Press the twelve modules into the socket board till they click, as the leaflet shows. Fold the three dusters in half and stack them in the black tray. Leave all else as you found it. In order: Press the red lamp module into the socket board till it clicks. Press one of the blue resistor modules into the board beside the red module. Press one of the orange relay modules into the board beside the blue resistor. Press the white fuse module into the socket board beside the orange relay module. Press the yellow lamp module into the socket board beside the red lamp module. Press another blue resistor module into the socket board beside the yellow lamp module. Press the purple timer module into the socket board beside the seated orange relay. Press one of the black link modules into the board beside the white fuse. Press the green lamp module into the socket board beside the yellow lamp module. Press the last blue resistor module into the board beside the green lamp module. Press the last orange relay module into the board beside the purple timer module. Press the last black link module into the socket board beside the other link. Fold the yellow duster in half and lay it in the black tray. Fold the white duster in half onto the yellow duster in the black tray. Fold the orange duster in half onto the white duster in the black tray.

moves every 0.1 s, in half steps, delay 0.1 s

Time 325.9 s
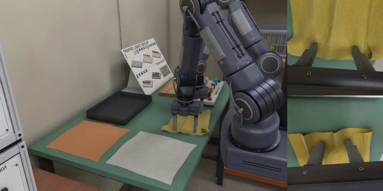C521 R562635538500600500595500470044e591504548 L543635495500600500596500470072e547506461

hold
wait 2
L496502500
L496498500
L498492500
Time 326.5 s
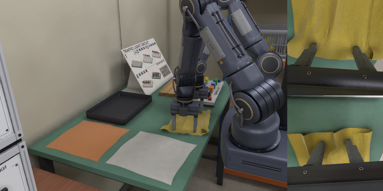C521 R562635538500600500595500470044e591504548 L542635495500600500596500470076e546506461

L500486500
L502482498
L502488498
L500494500
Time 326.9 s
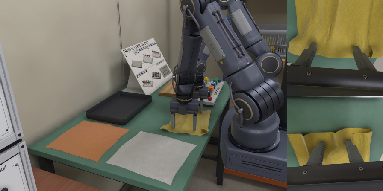C521 R562635538500600500595500470044e591504548 L542632495500600500596500471076e547505458

L500498500
hold
hold
L506500497500500500490
L508500497500500500478
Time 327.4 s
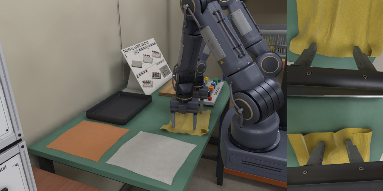C521 R562635538500600500595500470044e591504548 L542632495500600500596500471076e547505458

L513500495
L513500495500500500468
L515500495
L513500495
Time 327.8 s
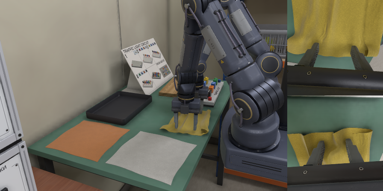C521 R562635538500600500595500470044e591504548 L544632495500600500596500471059e548504459

L508500497
L506502499
L504504498
L502506498
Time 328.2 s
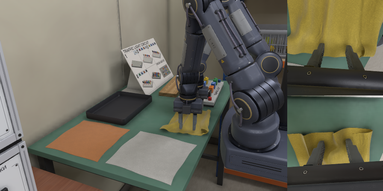C521 R562635538500600500595500470044e591504548 L546633494500600500596500470044e549504460

L500506498
L500508498
L500508498
L502508498
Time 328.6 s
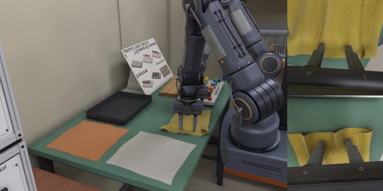C521 R562635538500600500595500470044e591504548 L546634494500600500596500470044e548505461

L502508498
hold
hold
L502506500
hold
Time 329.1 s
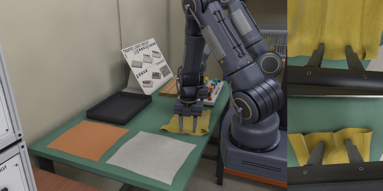C521 R562635538500600500595500470044e591504548 L546635494500600500596500471044e548505462

hold
R500504498500500500492 L502506498502500500492
hold
hold
R502504498
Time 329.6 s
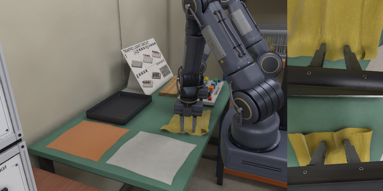C521 R562635538500600501595500470036e591504547 L546635494500600500596500470037e549505462

R502504498498500500493 L500506500500500500492
hold
hold
hold
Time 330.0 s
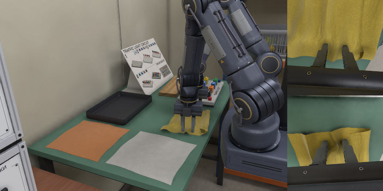C521 R562635538500600500595500470030e591505548 L546635494500600500596500471029e548505462

R502504498500500500492 L500506500502500500492
hold
hold
L500506498500500500500
R504504498500498500492 L500506498500500500492
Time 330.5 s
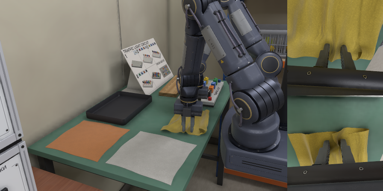C521 R561635538500600500595500470022e591504548 L546635494500600500596500470022e548505462

hold
R504506498500500500500
hold
R502506500500500500494 L502506498500500500493
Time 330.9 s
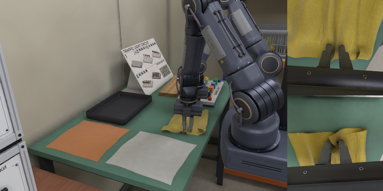C521 R561635538500600500596500471015e591504548 L546635494500600500596500470015e548505462

hold
hold
L500508498
R502506500500500500495 L500508498500500500495
hold
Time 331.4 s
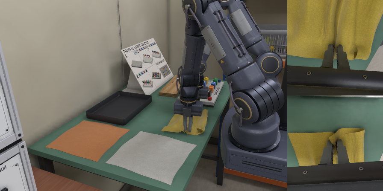C521 R562635538500600500596500471003e591504548 L546635494500600500596500470002e548505462

hold
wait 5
R502496498500504500500 L500498498500504500500
R502484498500506500500 L500484500500506500500
R502468500500506500500 L502468500
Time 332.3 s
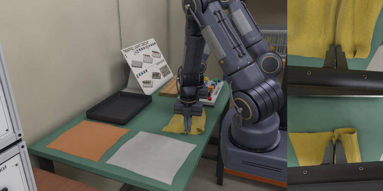C521 R561635538500600500595500469003e592504548 L546635494500600500595500469002e548505461

R502454498 L504454500502502500500
R502446498 L502446498
R500442498e555482510 L500444498
R498440500 L500442500
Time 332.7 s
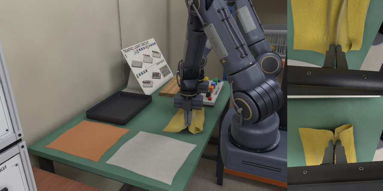C521 R562626538500600500594500467003e600500548 L546626494500600501595500467002e550501453

R500442500 L498440500498502500500
R498442500500504500500 L492440503500504500500
R496442502500506500500 L483442506500506500500
R489444505500508500500 L477446508500508500500
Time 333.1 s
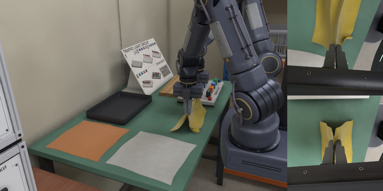C521 R561614539499600500594501466003e612496549 L545614495500600500594500466002e553497443

R485448507500508498500 L473448511500508500500
R481448508500508498500 L471448513500508500500
R479452510500508500500 L468452515500508500500
R477454510500508500500 L468454515500508500500
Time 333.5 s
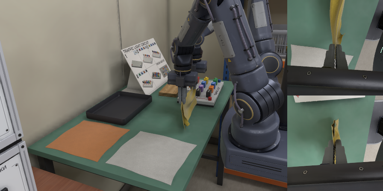C521 R558603540500600500592500461003e619495548 L539603497500600500592500461002e554496437

R479458508500506500500 L471458513500506500500
R485468507500504500500 L477468510500504500500
R492478503500504500500 L485480507500504500500
R496490502 L494490501
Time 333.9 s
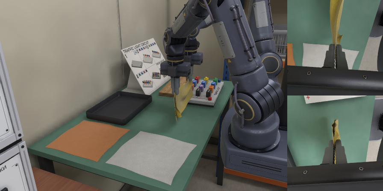C521 R554594542500600500590500457003e621495548 L533594500500600500590500457002e553496436

R498496500
hold
hold
R502500498
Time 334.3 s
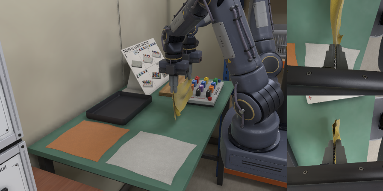C521 R553593542500600500590500456003e620495548 L532593501500600500590500456002e553496435

hold
hold
hold
hold
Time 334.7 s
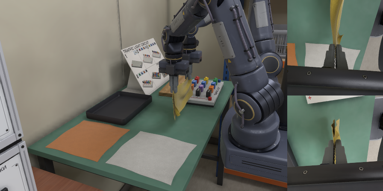C521 R553593542500600500590500456003e620495548 L532593501500600500590500456002e553496435

hold
hold
hold
hold
